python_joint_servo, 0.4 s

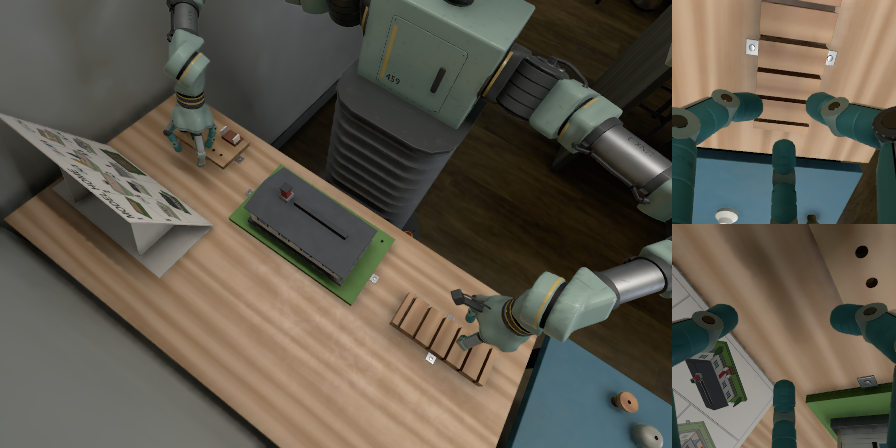R joints 68 78 -84 120 -135 81 83, 416 -404 88, 24 1 -97, -48 87 -11, 70, tips 0 -43 147, 37 22 146, -37 22 146. L joints 114 65 -122 107 -111 93 -131, 443 386 179, 0 0 -100, -80 -61 0, 35, tips 0 26 146, 22 -13 146, -22 -13 146. Torso joints 388. Base. Camera 732 151 859, -42 -16 -89, -55 82 11
right.servo_j([1.194, 1.368, -1.469, 2.098, -2.351, 1.419, 1.441])
right.gripper.move(0.070)
right.move_thumb(0.000, -0.043, 0.147)
right.move_index(0.037, 0.022, 0.146)
right.move_middle(-0.037, 0.022, 0.146)
left.servo_j([1.996, 1.130, -2.127, 1.876, -1.931, 1.621, -2.293])
left.gripper.move(0.035)
left.move_thumb(0.000, 0.026, 0.146)
left.move_index(0.022, -0.013, 0.146)
left.move_middle(-0.022, -0.013, 0.146)
torso.move(0.388)
base.move(0.000, 0.000, 0.000)

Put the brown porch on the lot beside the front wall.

right.servo_j([1.190, 1.387, -1.468, 2.125, -2.357, 1.413, 1.453])
right.move_index(0.037, 0.021, 0.146)
left.servo_j([2.012, 1.150, -2.129, 1.907, -1.942, 1.629, -2.283])
left.gripper.move(0.036)
base.move(-0.053, 0.001, -0.001)
